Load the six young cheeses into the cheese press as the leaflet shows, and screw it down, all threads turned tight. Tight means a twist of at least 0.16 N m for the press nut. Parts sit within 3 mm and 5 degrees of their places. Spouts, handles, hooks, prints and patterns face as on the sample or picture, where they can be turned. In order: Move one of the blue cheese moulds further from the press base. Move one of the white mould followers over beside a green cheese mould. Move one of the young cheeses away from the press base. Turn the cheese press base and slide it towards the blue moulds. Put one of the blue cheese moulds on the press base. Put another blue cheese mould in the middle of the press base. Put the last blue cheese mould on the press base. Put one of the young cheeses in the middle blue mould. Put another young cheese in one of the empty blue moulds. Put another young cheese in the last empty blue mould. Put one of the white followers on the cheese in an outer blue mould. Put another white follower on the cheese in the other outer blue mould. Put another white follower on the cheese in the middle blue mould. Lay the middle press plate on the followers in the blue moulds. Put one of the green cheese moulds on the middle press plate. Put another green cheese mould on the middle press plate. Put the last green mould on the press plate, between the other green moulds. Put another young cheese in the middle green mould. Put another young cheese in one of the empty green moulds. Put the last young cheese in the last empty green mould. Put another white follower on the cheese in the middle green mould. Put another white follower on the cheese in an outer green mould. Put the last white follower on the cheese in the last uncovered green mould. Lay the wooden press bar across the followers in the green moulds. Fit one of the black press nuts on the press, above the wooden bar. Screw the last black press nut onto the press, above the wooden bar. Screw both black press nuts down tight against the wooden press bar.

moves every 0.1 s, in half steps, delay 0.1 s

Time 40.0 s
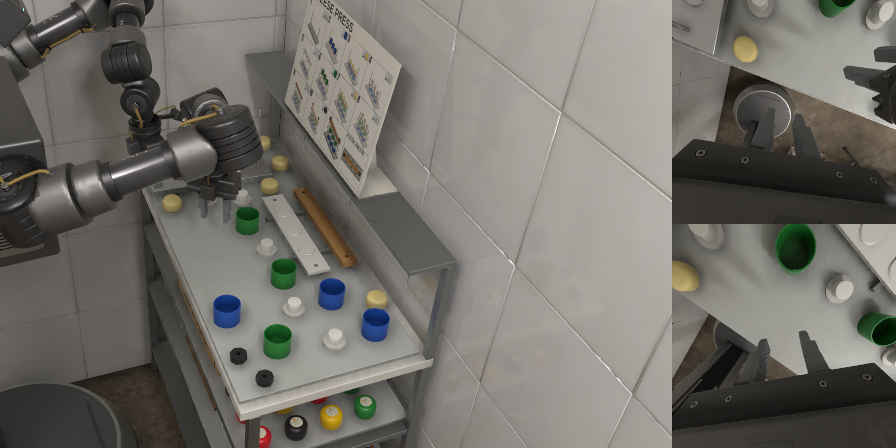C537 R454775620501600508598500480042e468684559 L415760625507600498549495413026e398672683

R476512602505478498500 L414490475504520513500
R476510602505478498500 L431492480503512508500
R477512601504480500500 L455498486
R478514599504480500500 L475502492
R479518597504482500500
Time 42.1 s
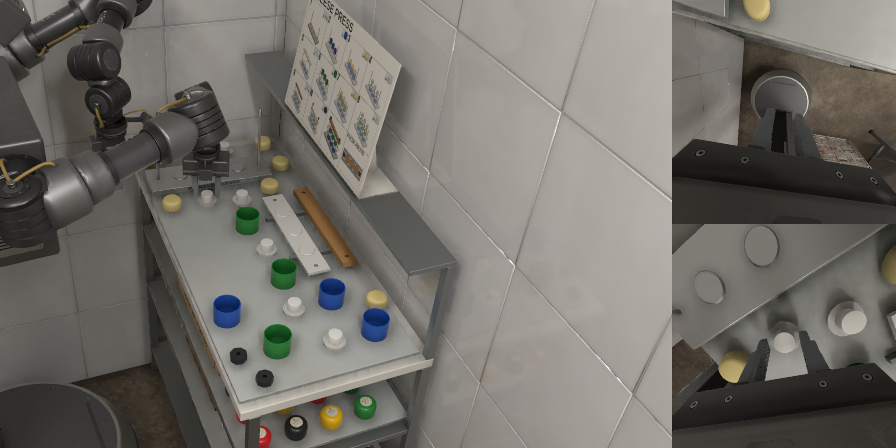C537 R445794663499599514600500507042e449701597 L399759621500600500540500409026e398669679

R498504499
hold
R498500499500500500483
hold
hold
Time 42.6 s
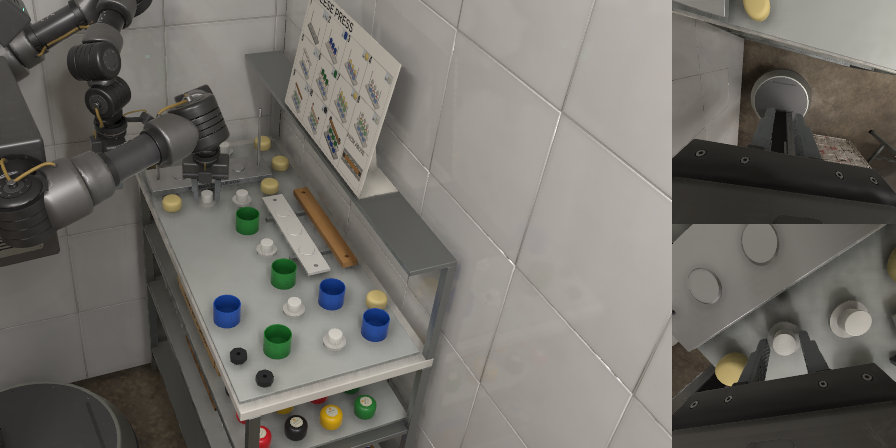C537 R444795663499599514600500507042e449702597 L399759621500600500540500409026e398669679

hold
hold
hold
R500498500500500500496
R501490498
R503484495
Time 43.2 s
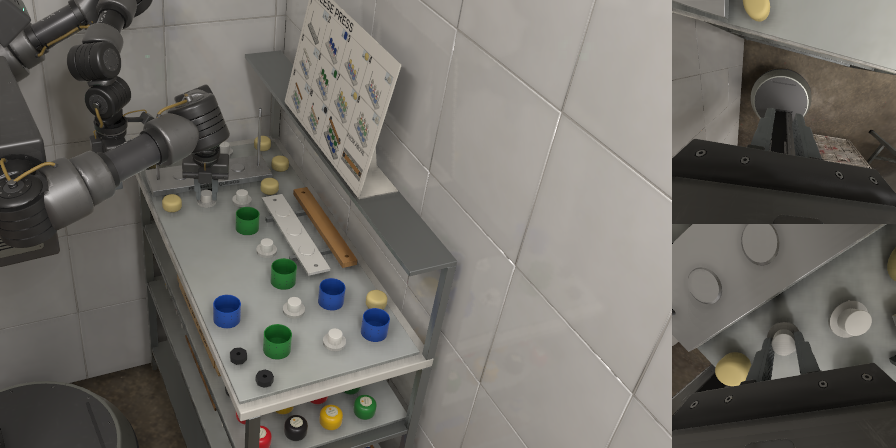C537 R444795663499599514600500507029e450701596 L399759621500600500540500409026e398669679

R511486474
R521494450
R532498424
R538498409
R541498400
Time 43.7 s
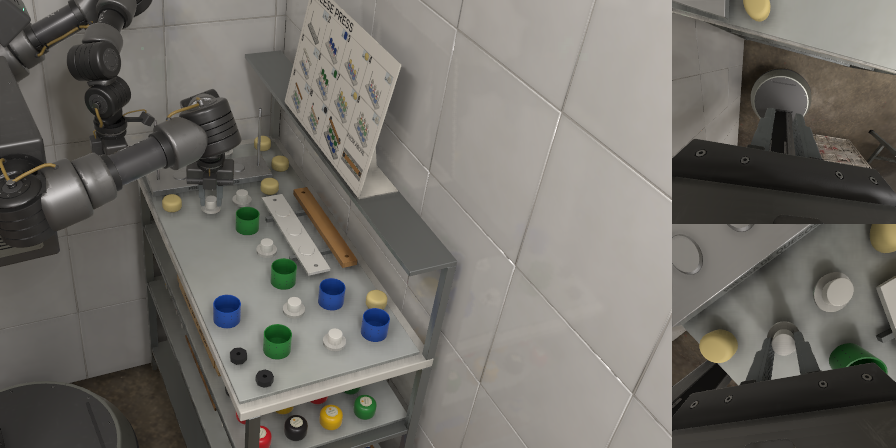C537 R451793649499599514600500507029e460698584 L399759621500600500540500409026e398669679

R542498398
R542498398
R542498398e537484407
R543498396
R543498396
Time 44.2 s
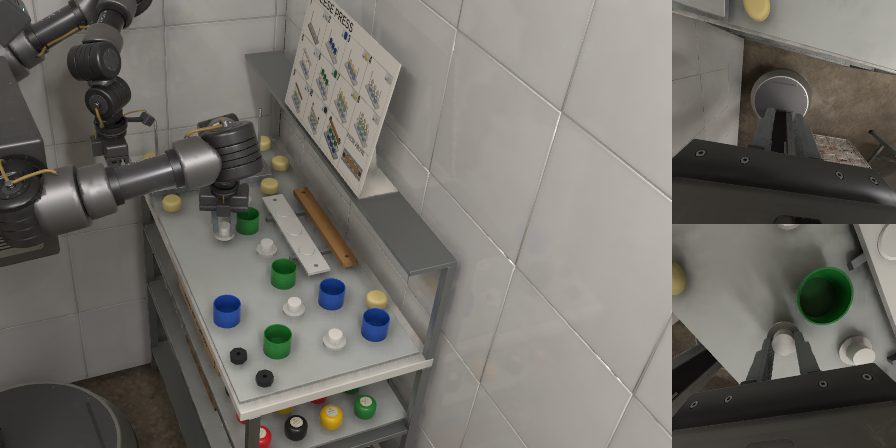C537 R462792623499599514600500507029e471695559 L399759621500600500540500409026e398669679

R543498396
R543498396
R543498396
R542498398e504492401
R543498396e498492404
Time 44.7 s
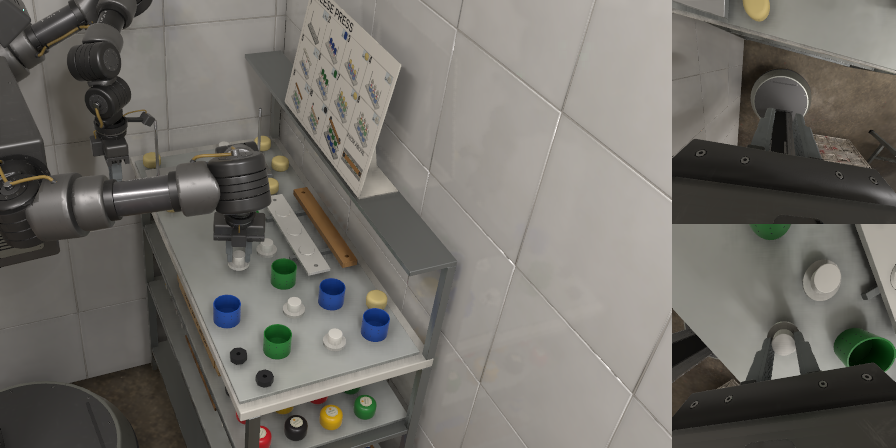C537 R473792596499599514600500507029e475694532 L399759621500600500540500409026e398669679

R543498396
R543500396
R544498399
R543498400e483520408
R541498404
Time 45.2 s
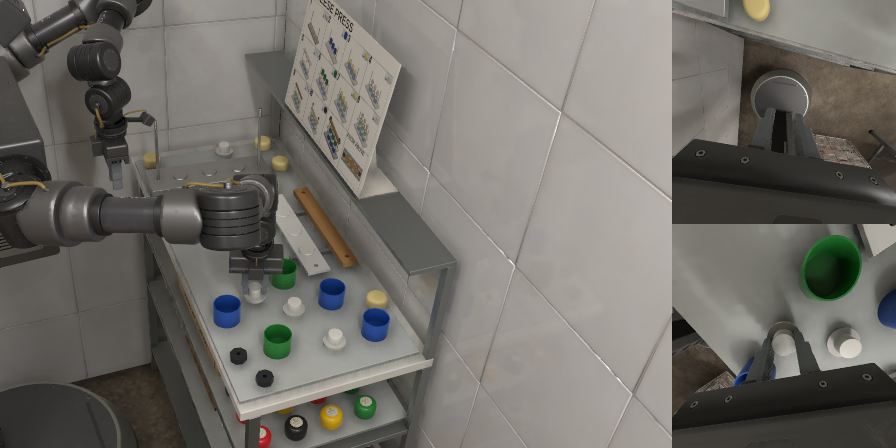C537 R484792570499599514600500507029e472695506 L399759621500600500540500409026e398669679

R534500416
R525500434
R517502459
R509502478
R505502491
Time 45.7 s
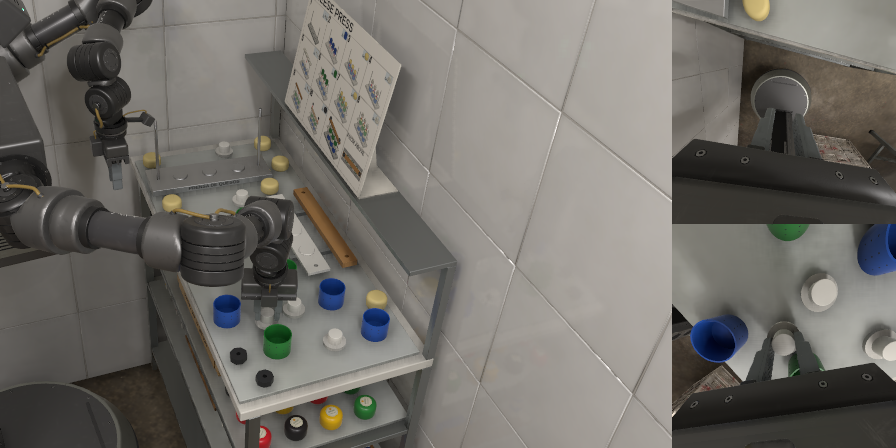C537 R490792555499599514600500507029e468697494 L399759621500600500540500409026e398669679

Re500510496
R500500500
hold
R500500500
R500504500
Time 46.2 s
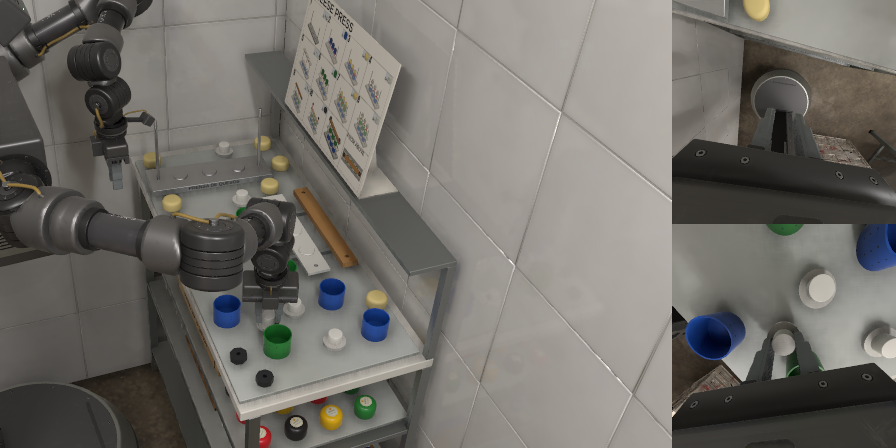C537 R490792554499599514600500507029e468699493 L399759621500600500540500409026e398669679

R500510500
R500514500
R500514500
R500510500500500500511
hold
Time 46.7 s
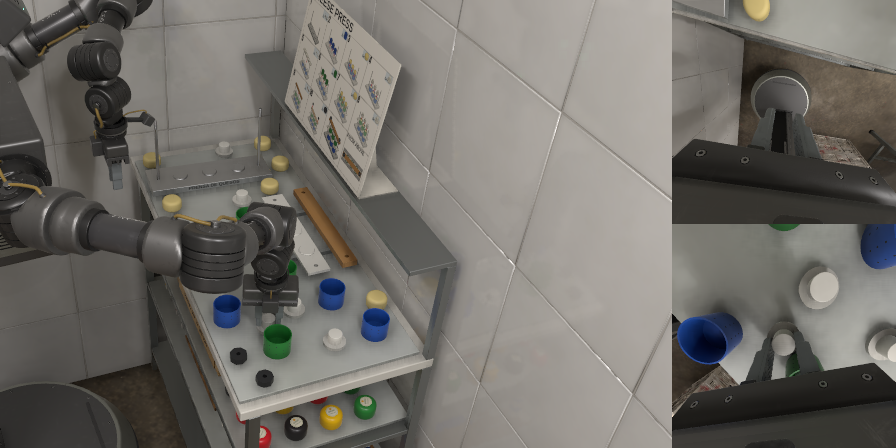C537 R490795554499599514600500507029e469700493 L399759621500600500540500409026e398669679

hold
hold
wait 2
R498494499 L500494500
R497482501 L503484504
R497464505 L516472513
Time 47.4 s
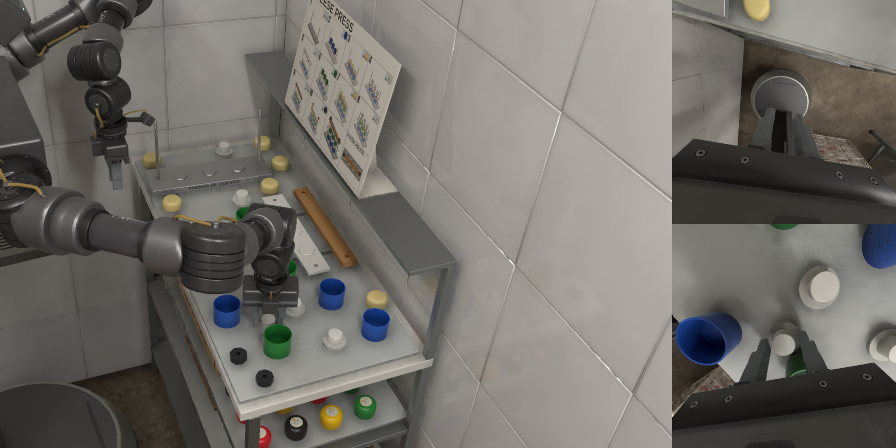C537 R490795554499599514600500507040e468700493 L400759621500600500540500409026e397668679

R494446511 L534464529
R483436527 L554462544e461468532
R467440550e504458531 L570464557e456462529
R451450572498500499520 L581466565e464472526
R445468584 L581470569e478488525
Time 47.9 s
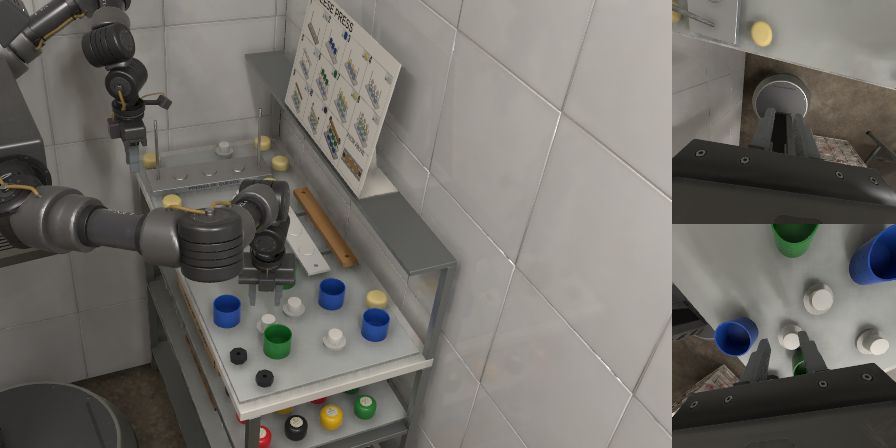C537 R485781561499599514600500507040e468691498 L412750630500600500541500409026e389661686

R440482593 L581474574e479484514
R439492595 L579476577e478476504
R438498594 L576474580e481480501
R438500594 L570474582
R437502596 L566476586
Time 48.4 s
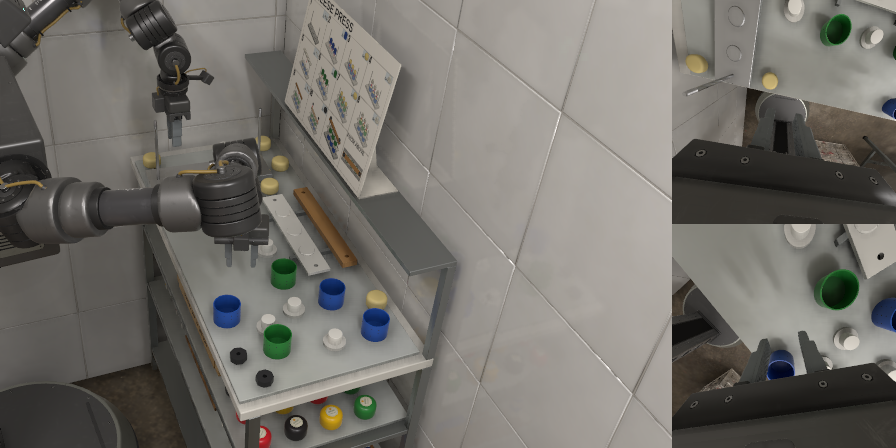C537 R470777585500599513600499506046e473687521 L432743650500600499541500409026e385658689

R438504594 L561478590
R438504594 L558478593
R439502592 L556480592
R438502594e483494606 L554482591
R440502593 L550488589
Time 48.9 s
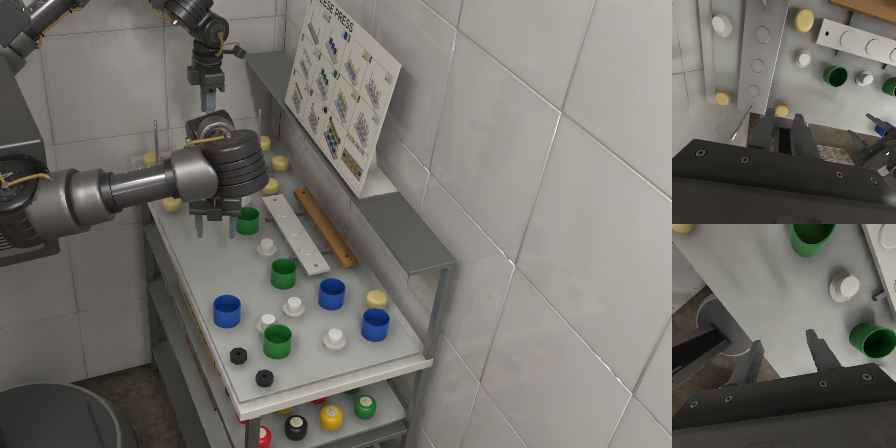C537 R454778609500599513600499506060e471686549 L448737673500600499541499409026e387659687

R439502595 L545496578
R438502594 L537506564
R439504592 L525514542
R439504592502500501500 L512518520
R439506592 L503516506
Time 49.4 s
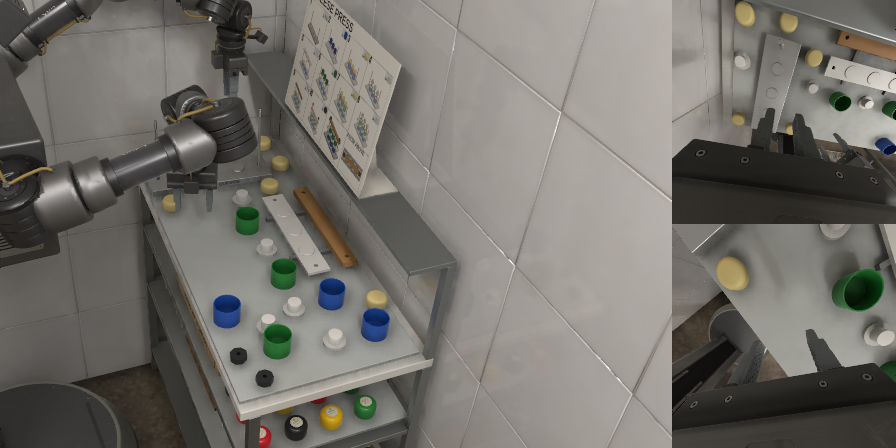C537 R438779633500599513600500507060e462688575 L457737690500600499541499409026e393664683

R438510589
R445516580e445512580
R458522564
R472524544
R486522522
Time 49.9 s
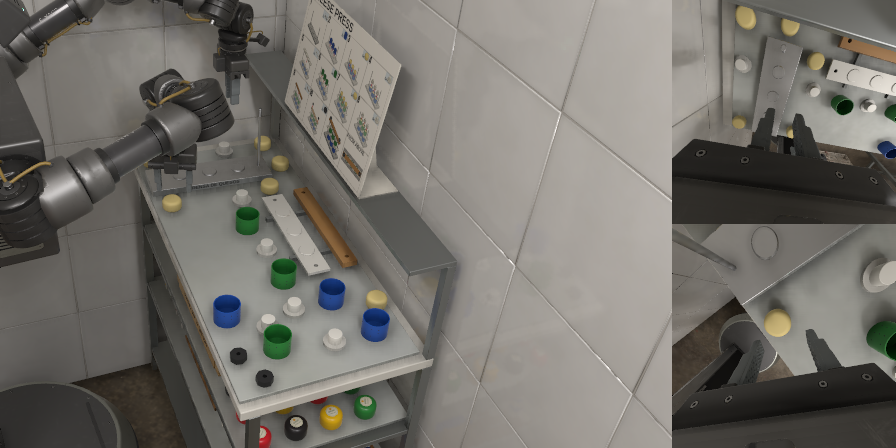C537 R425783653499599513600500506060e450692594 L457739690500600500541500409026e393665683

R495516509
hold
hold
hold
R499508497
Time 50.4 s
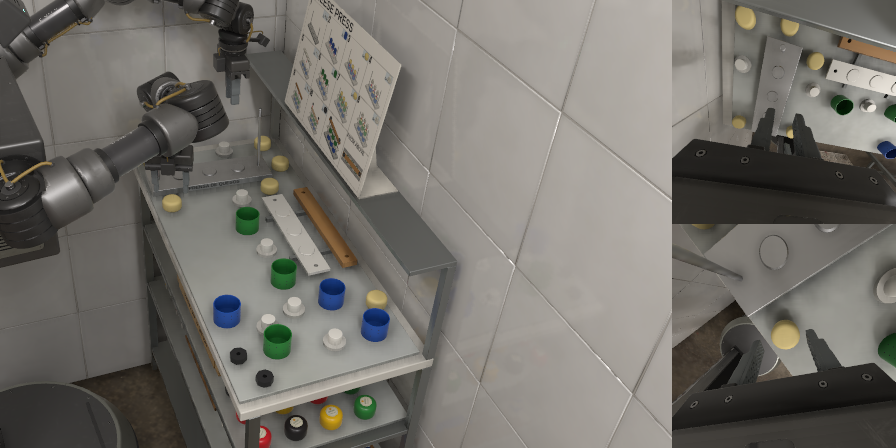C537 R424786655499599514600500506060e449694595 L457739690500600500541500409026e393665683

R501518498
R501532498
R500536500
R498532499
R500520500
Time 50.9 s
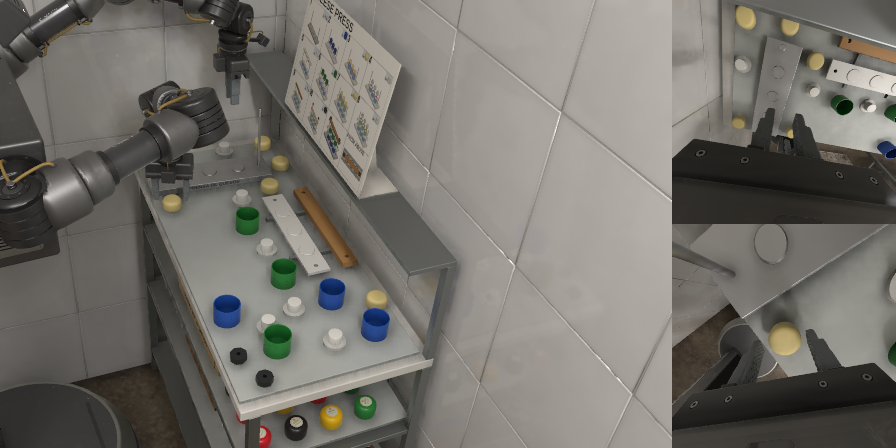C537 R424793655499599514600500506060e450699596 L457739690500600500541500409026e393665683

hold
R500502500
hold
R500500500500500500497
R500500500500500500496
R500500500500500500497
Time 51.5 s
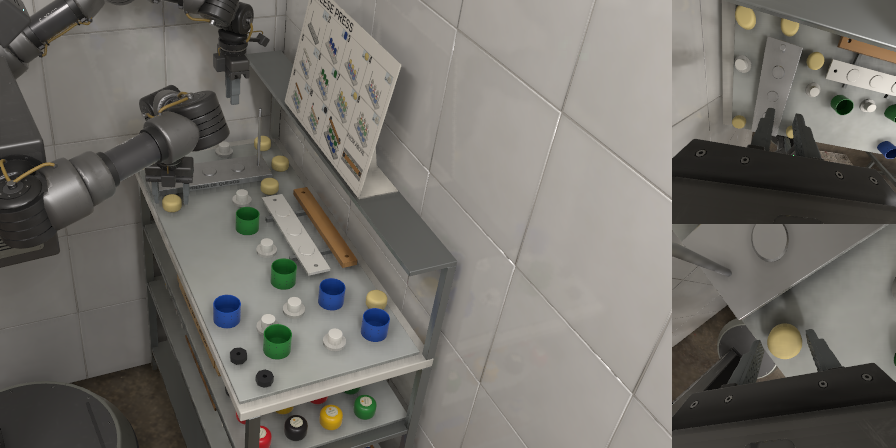C537 R424794655499599514600500507056e450700596 L457739690500600500541500409026e393665683

hold
R498500499500500500497
hold
R500500500500498500497
hold
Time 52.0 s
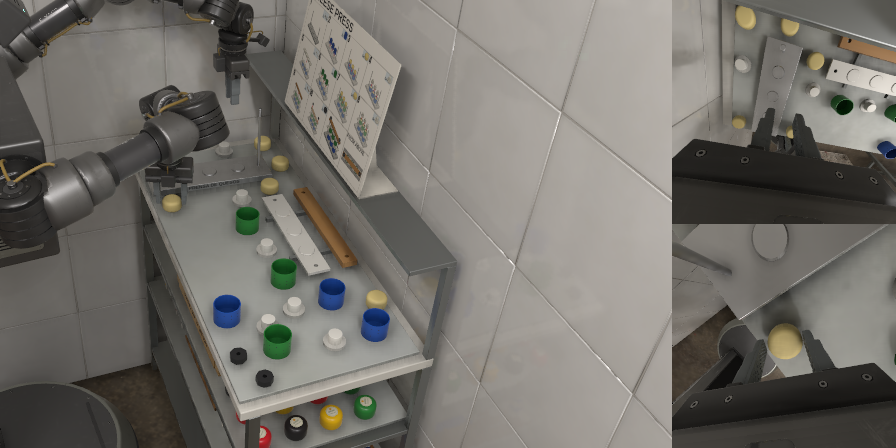C537 R424794655499599514600500507048e450700596 L457739690500600500541500409026e393665683

R500498500500500500497
hold
hold
hold
R501496498
R501488498
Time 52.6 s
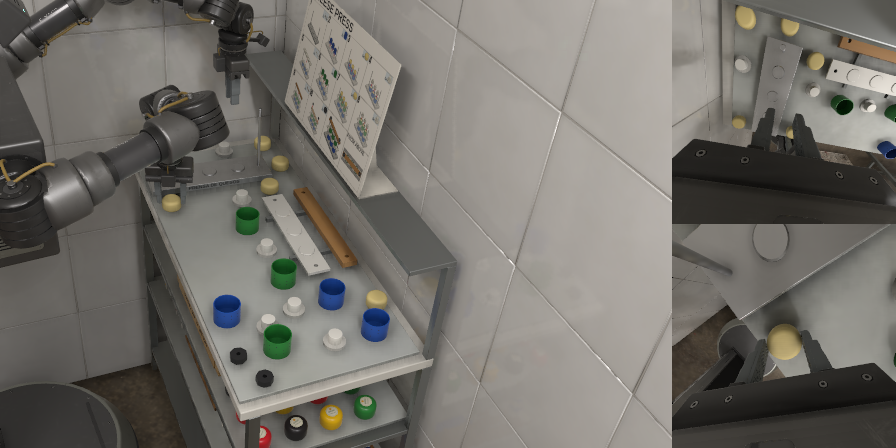C537 R424794655499599514600500507047e450700596 L457739690500600500541500409026e393665683

R509486487
R521490468
R538496445
R554496427
R563498413
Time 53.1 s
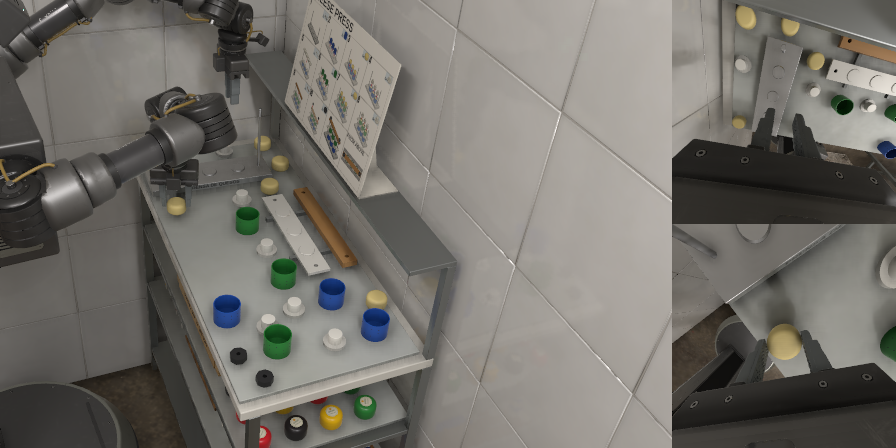C537 R431792646499599514600500507047e457697586 L457739690500600500541500409026e393665683

R565498410
R564498412e550490409
R564498412e540484410
R564498412e535486406
R562498411e533496402
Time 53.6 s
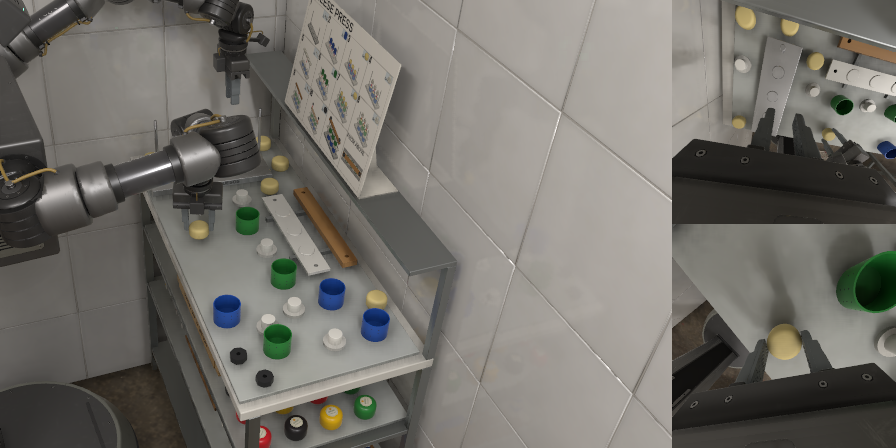C537 R448792622499599514600500507047e470695562 L457739690500600500541500409026e393665683

R564496412e528496398
R564498412e521498403
R564498412e516498400
R564498412e510500404
R562498411e504498401
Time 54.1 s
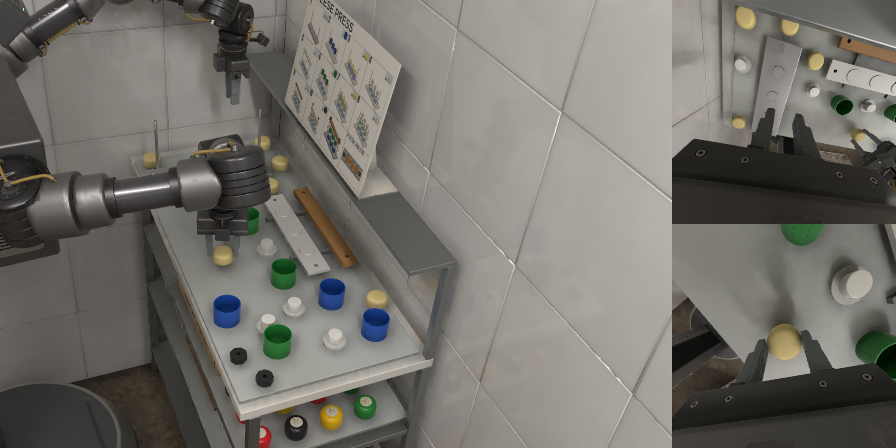C537 R464791600499599514600500507047e475694536 L457739690500600500541500409026e393665683

R565498410e499498402
R564498412e494500407
R562498415e491504417
R555498425e489502429
R547498436e489500443
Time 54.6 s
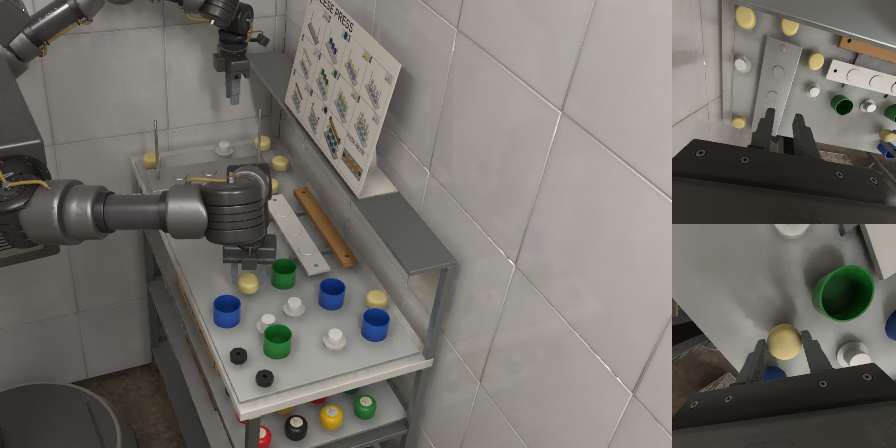C537 R480791577499599514600500507047e474695513 L457739690500600500541500409026e393664683

R534500452e491498461
R520504470e495502479
R509504487
R502502496
R500500500
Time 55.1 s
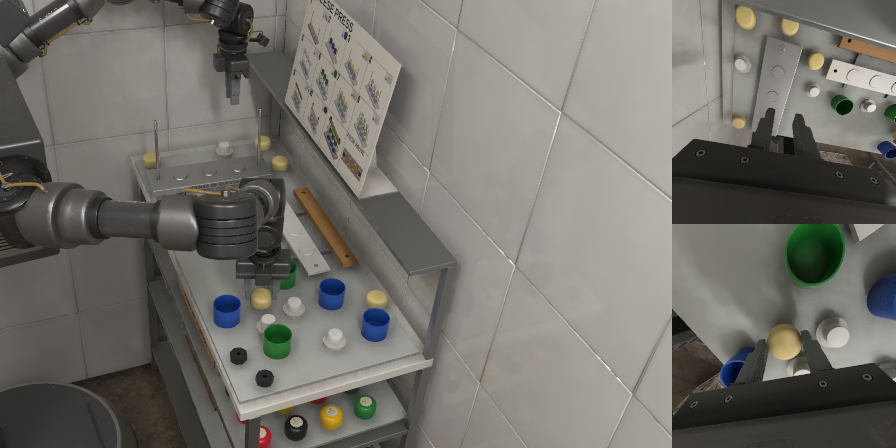C537 R485791570499599514600500507047e472695507 L457739690500600500541500409026e393665683

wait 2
R500506500
R500514500
R500516500
R500512500500500500511
hold
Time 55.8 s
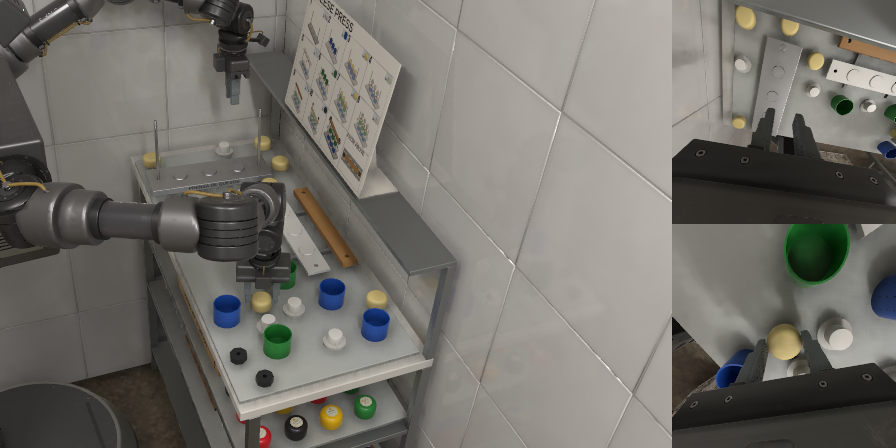C537 R486794570499599514600500507047e473697508 L457739690500600500541500409026e393665683

hold
hold
L502500501
R500490500 L509498505501498498500
R497478501 L515494510502496496500
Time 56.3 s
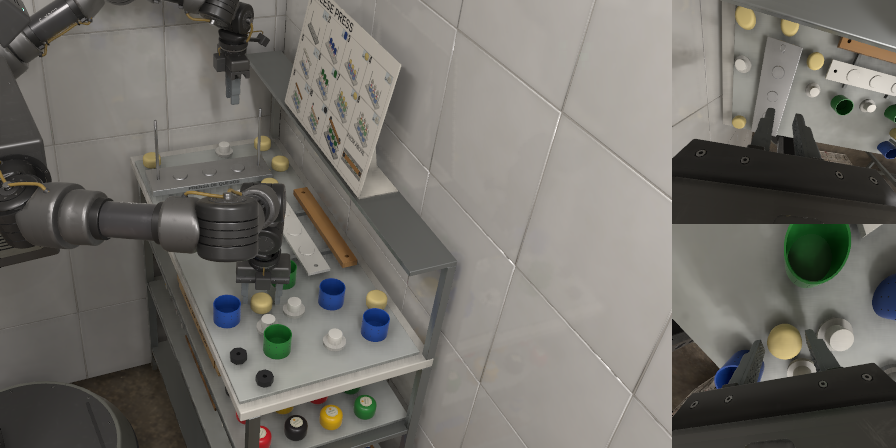C537 R485794570499599514600500507058e473696508 L458739690500600500541500409026e393665683

R493466510 L527494517506488489500
R484460521 L534498522509480482500
R468458544504498500500 L537504524511474479500
R452460570507498499497 L535510525513472480500
R440464586511496501500 L530518520516472479500
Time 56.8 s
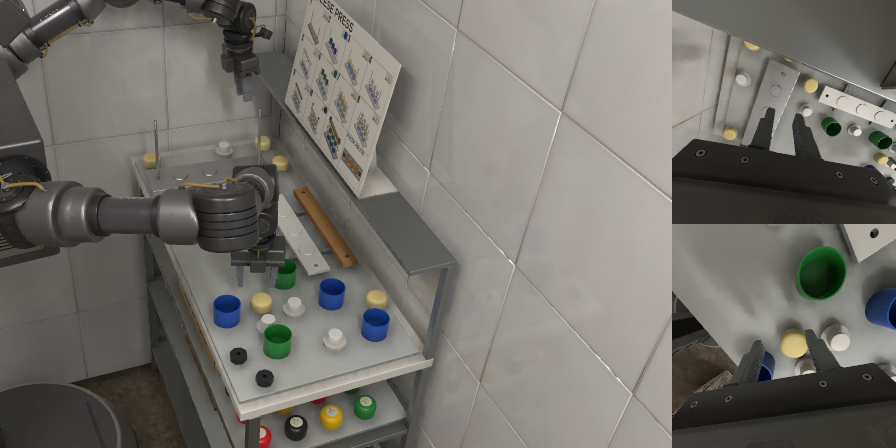C537 R479784578499599516600499508058e472691511 L466739696513599509556500417026e394667685

R434468592514496503500e506484546 L526528516517472480500
R434472592519494503497e504488545 L519534512517472480500
R433472594520494501500e504492549 L514538507517472480500
R433474594519494503497e505498552 L509540505519470481500
R432474596519496503500e504500558 L507542504518472482500
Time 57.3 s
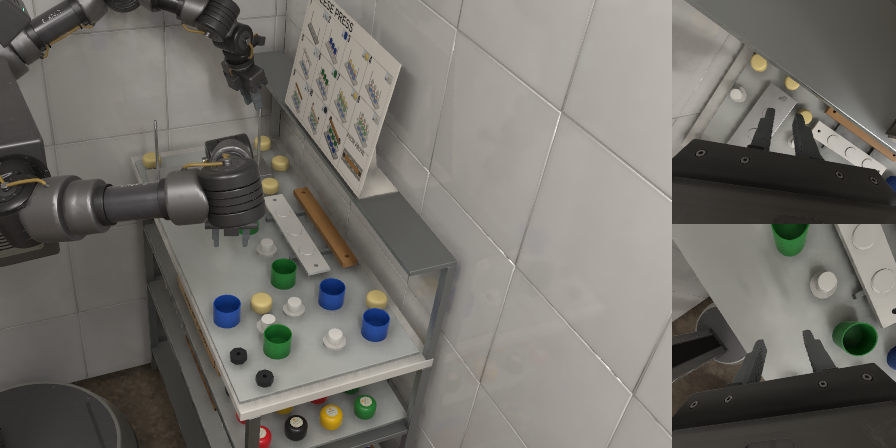C537 R463776602497595530599499512049e474688524 L471748699525592529576500435026e394671689

R432476596521494504497e501500559 L505544503520472483500
R433476594521494504500 L504542502521472486500
R433474594519494503497 L502544501520474488500
R433474594519496503500 L502540501518478491500
R433476594519496503497 L500536500512488495500
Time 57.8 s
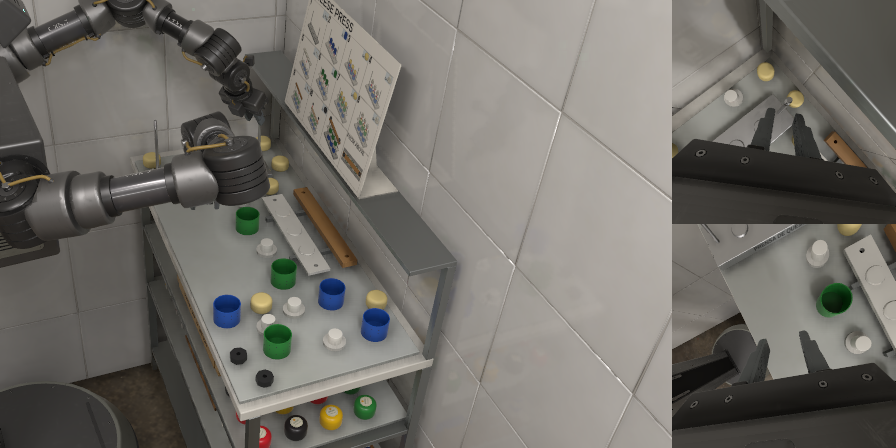C537 R445770627493589545599500517043e473689542 L472759699527582550589500454026e401679683

R432476596521494504500e490506571 L500526500505494498500
R432474596519494503497e486504574 L497514501
R432474596519494503500e481504576
R433476594518494505497
R433476594520496506500
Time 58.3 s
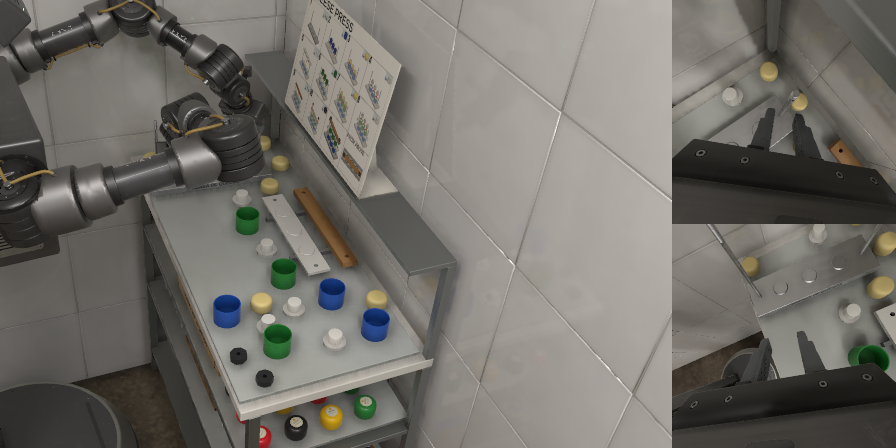C537 R428764652487580559598500522034e469690561 L472763699526581553590500456026e403682682

R435482590516496504497
R440488586512496502500
R449498573508498502497
R460506556506500501500 L500500500
R477514531
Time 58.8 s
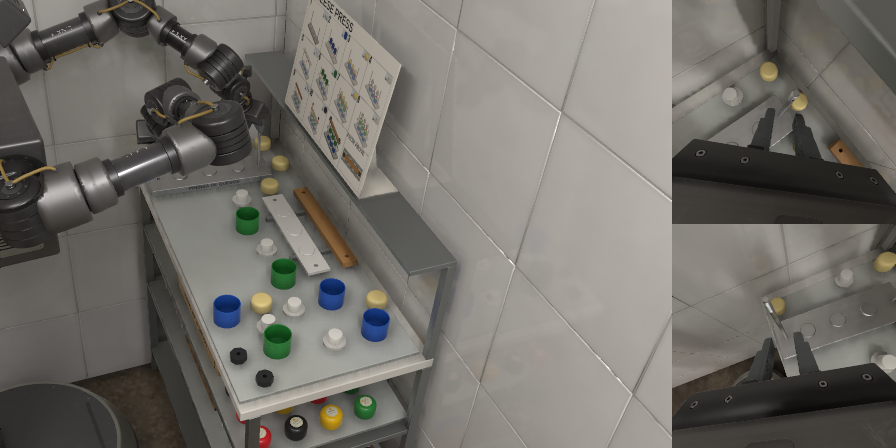C537 R413762672484574566597500524028e462695579 L472763699526581553590500456026e403682682

R492516512e492506516
R499510502e497502505
hold
hold
hold
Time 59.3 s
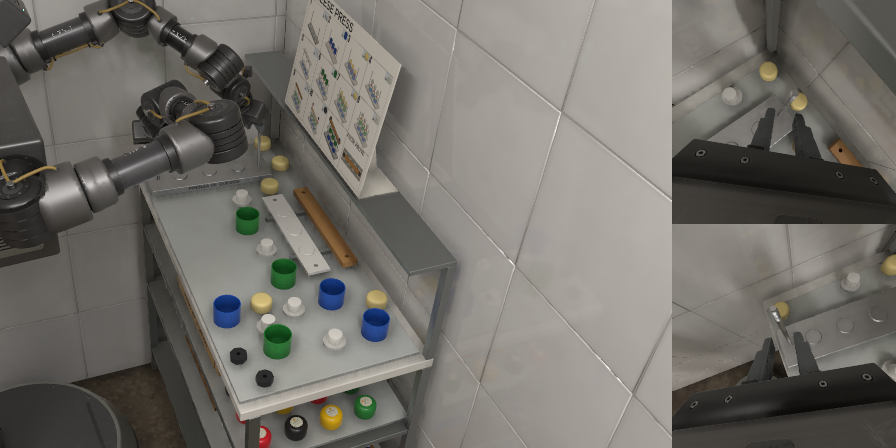C537 R412764674484573566597500524028e461696581 L472763699526581553590500456026e403682682

R497506510 L504504509
R496510521 L510510519
R492514532 L514516530
R493514535 L515518532
R492512528 L511514526
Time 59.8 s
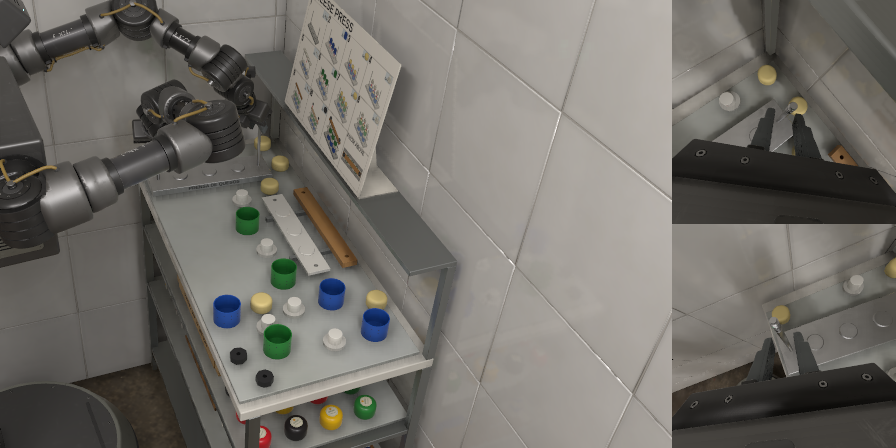C537 R411767679484573566597500524028e458698585 L474766704526581553590500456026e403685683

R496506516 L507508513
L503502504
hold
hold
R499500502500500500472 L500500500500500500474
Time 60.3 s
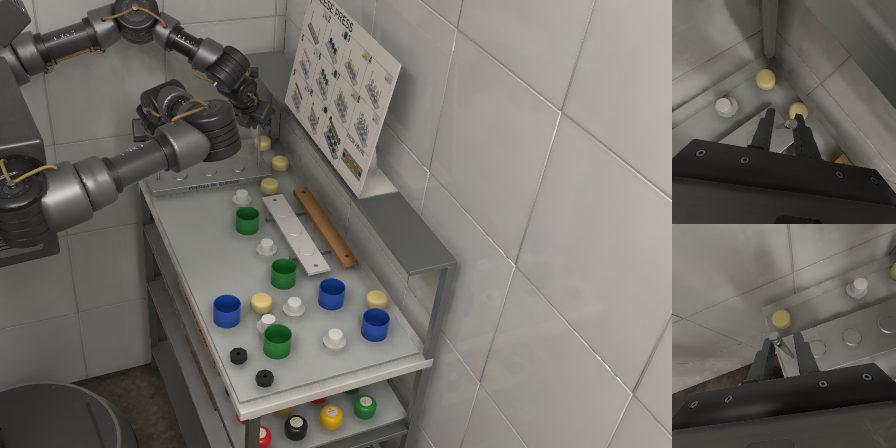C537 R411768681484573566597500524028e457699587 L475767706526581553590500456026e404686683

hold
hold
hold
hold
hold
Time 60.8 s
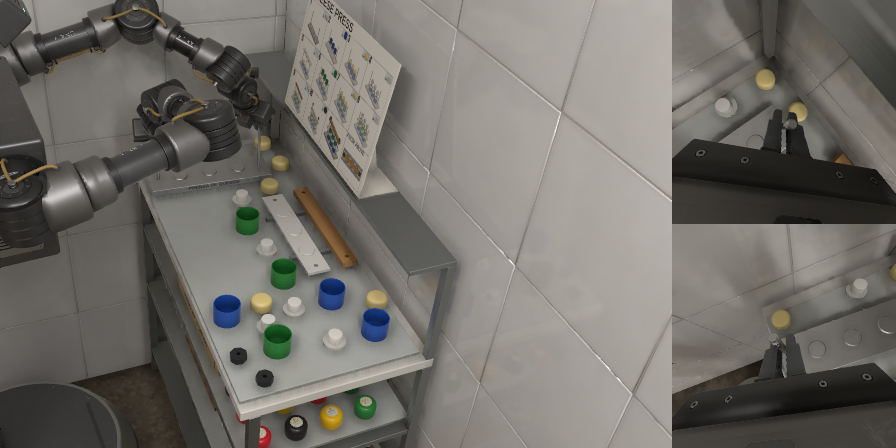C537 R411768682484573566597500524008e457699587 L476767706526581553590500456008e404687683

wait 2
L497498501
R499494497 L498492499
R499488497 L498486499
R499482497 L498482499
R499478497 L497478501
R500476491 L497476501
R501478485
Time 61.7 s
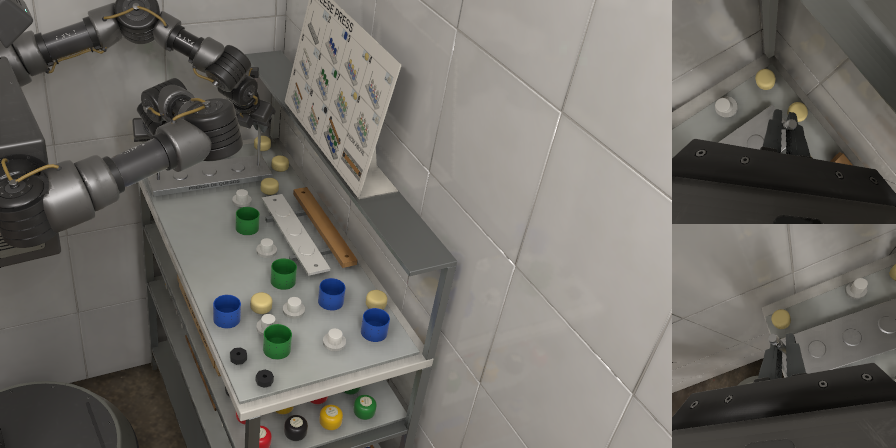C537 R411767682483574565597500524008e457698587 L476767706525582552590500456008e403686683

R504480475
R505482469 L494476495
R511472454 L492476494
R516472443 L489476494
R521476434 L485478494
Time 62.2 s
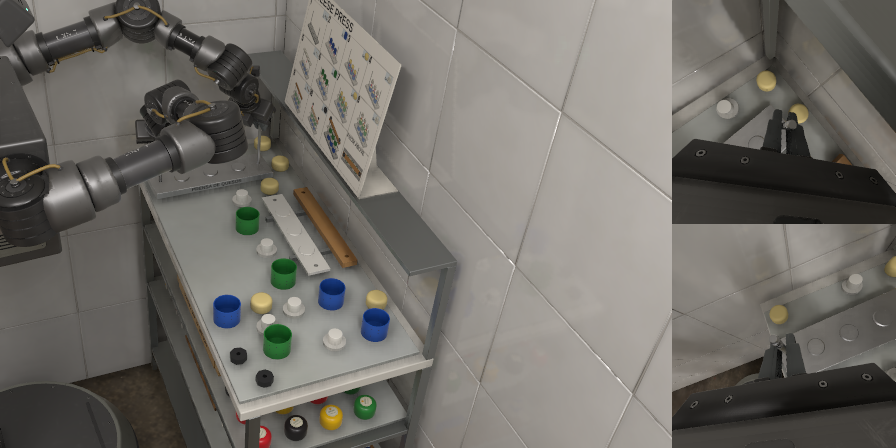C537 R414766675483574565597501524008e462697580 L475766708525582552590501456008e403685684

R523482426e532492438 L480480492
R526484423e534496430 L472482492
R529484423e532496424 L466480491
R530486421e529496423 L460480490
R532484422e525494421 L451468486
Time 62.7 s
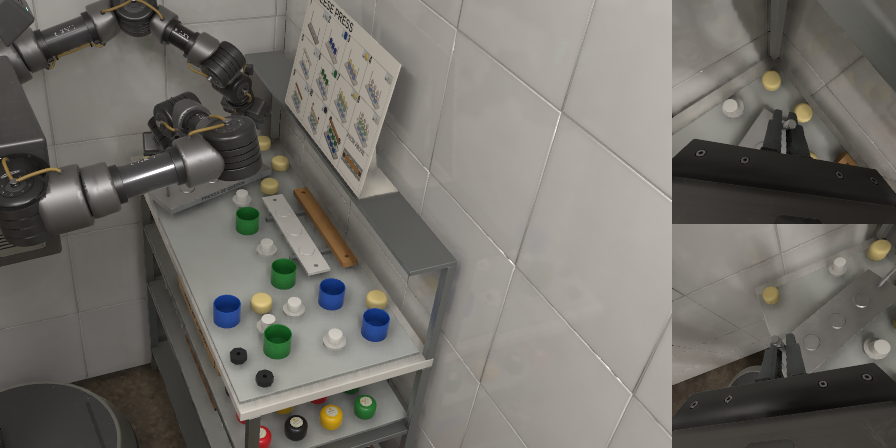C537 R422765658483574566597500524008e470697562 L470766707526581552590500456008e400682688

R532486422e522494419 L444468482
R533486423e518486413 L438474477
R533488423e515490411 L433482468
R532486424e511494409 L432482462
R532488424e508506414 L432480453e485470499
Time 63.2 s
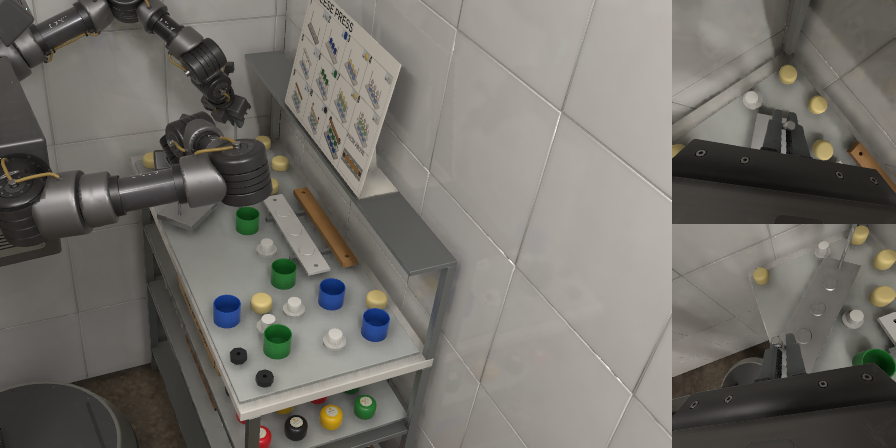C537 R432764640484573566597500524008e475696540 L457764703526581553590500456008e394676693

R532498429e505508412 L434482445e492460480
R534488425e500504412 L440482437e499460468
R532484426e496502412 L448482430501502498500e502460456
R531482428e492498419 L460484430499512497500e498460456
R528486438e489500429 L469482434499520497500e494464463
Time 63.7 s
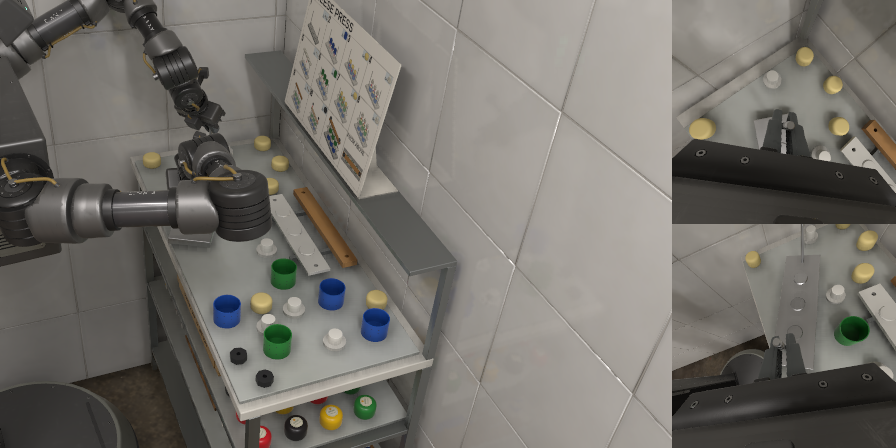C537 R442764623484574566597500524008e475698518 L443763690526581553589501455008e394668686

R523488447e490502436 L475482440498530499500e490476479
R521488450e487502439 L479484442501536498500e492480489
R525486448e485502438 L482484439499538497500e492486489
R528486442e480502433 L486484432500538500500e496486482
R532486433e477504427 L489482422500538500500e499488475
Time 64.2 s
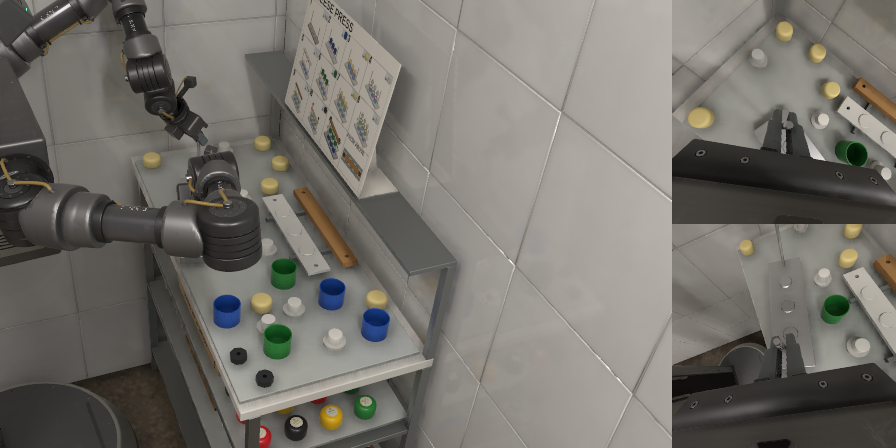C537 R449763610483574565597500524008e472700502 L440763676540581543573500432008e393664683

R537486429e471504426 L490484416499536497500e505490469
R536484431e471504431 L494496420499532497500e509490466
R532486438e469500434 L494484425501528498500
R528486447e471500447 L494480434500524500500
R526488450e475500453 L498484438498518499500
